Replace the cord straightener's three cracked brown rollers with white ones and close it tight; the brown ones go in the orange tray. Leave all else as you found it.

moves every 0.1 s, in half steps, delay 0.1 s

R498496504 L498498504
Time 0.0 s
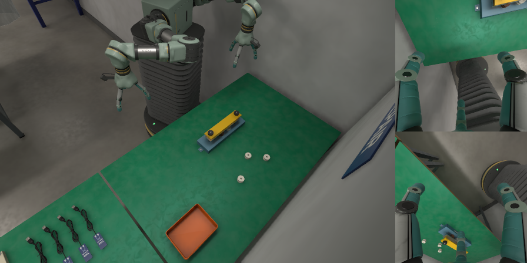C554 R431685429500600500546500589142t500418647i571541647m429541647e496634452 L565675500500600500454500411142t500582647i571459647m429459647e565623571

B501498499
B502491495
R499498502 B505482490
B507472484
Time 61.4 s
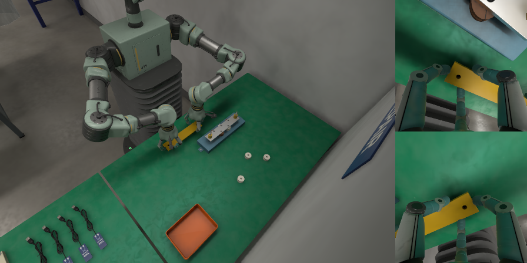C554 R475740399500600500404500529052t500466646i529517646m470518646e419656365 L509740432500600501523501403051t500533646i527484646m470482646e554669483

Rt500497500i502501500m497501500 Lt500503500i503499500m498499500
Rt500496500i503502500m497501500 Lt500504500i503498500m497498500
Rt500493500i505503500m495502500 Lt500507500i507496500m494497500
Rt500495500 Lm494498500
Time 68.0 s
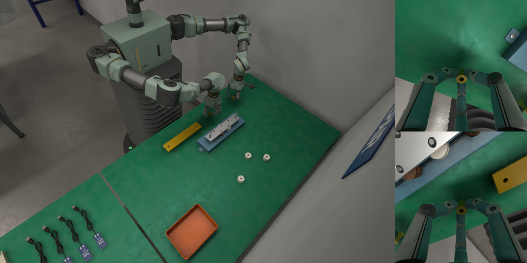C554 R529737450499600500404499529014t500485645i514508645m487507645e477658407 L565737483500600500522500403014t500515646i512493645m487493645e565659551

Rt500501499i498499499m502499499 L496524501t500497499i496502498m504502498
R497512500t500499500i501500500m499500500 L497512500t500501500i501500500m499500500
Rt500498500i502501500m498501500 Lt500502500i502499500m498499500
R497500500t500497500i503501500m497502500 Lt500503500i503498500m497499500
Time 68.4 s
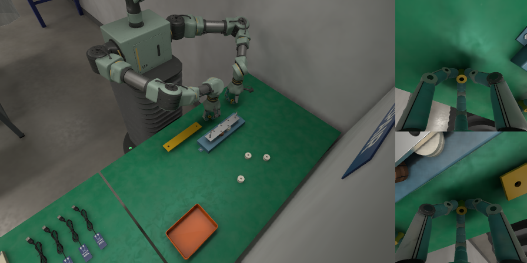C554 R529742450499600500404500529017t500484645i516508646m486507645e477660408 L565742484500600500523500403017t500517646i514492646m485492646e565661550

Rt500496500i503502500m497502500 Lt500504500i503498500m497498500
Rt500493501i505503501m494504501 Lt500507500i507496500m494496500
Rt500493501 Li506496501
Ri504503501m496503501 Lt500504501i505497501m495497501
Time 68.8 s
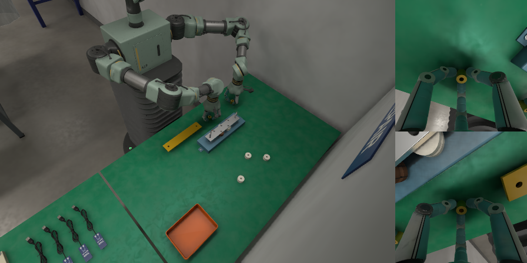C554 R529742450500600500404500529027t500478646i519511646m481510646e477660408 L565742484500600500523500403028t500523646i518490646m481490646e565661550

Ri502502500 Lt500502501
Rm498501500
Rm499501500
R496496498t500499500 Lm500499500
hold
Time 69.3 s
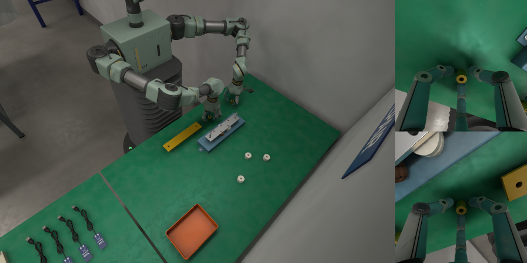C554 R528742450500600500404500529035t500474646i522513646m478513646e477660408 L565742484500600500523500403035t500525647i522487647m478487647e565661550

hold
hold
R497498500
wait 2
R497484500 L496482501
R496470501 L496470501
R496460501 L497460500
